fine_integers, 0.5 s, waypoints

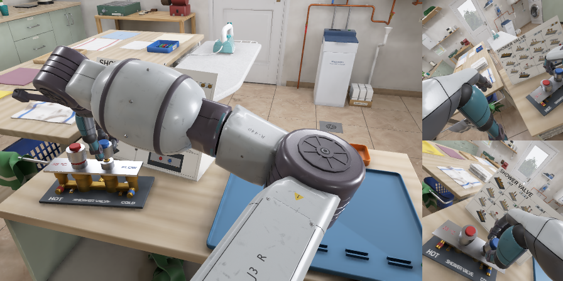R 742 62 140, 0 0 -100, 99 13 0, 27, tips 22 34 153, 34 81 154, 8 82 154. L 673 348 315, 0 0 -100, -100 0 0, 119, tips 21 14 152, 30 -130 154, 6 -130 154. Camera 165 -341 547, 84 19 -51, 22 -98 -1
74208,6164,13964,20721,23572,25,2673,2180,3392,15282,3386,8055,15437,810,8156,15450,67339,34843,31478,22214,-22213,4,11900,2148,1368,15189,2992,-12964,15358,582,-13015,15448

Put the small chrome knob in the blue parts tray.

74165,6188,16304,20707,23548,-8,1158,2380,6092,14382,3186,6755,15036,810,6756,14850,67325,34867,31442,22215,-22212,7,11900,2148,1368,15189,2992,-12964,15358,582,-13014,15448
